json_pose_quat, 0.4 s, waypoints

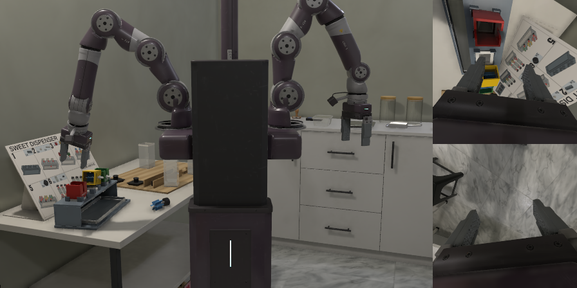R 52 -416 299, 0 0 -100, 92 40 0, 94. L 91 548 221, 28 25 -93, 14 94 30, 66. Base. Camera -1558 -2 592, 98 3 -19, 3 -100 -1
{"right": {"position": [0.052, -0.416, 0.299], "rotation": [0.001, -0.548, -0.836, 0.000], "gripper": 0.094}, "left": {"position": [0.091, 0.548, 0.221], "rotation": [0.131, 0.093, 0.977, 0.141], "gripper": 0.066}, "base": [0.000, 0.000, 0.000]}

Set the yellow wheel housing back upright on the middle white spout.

{"right": {"position": [0.052, -0.417, 0.299]}, "left": {"position": [0.113, 0.553, 0.231], "rotation": [-0.113, 0.088, 0.978, 0.151]}}
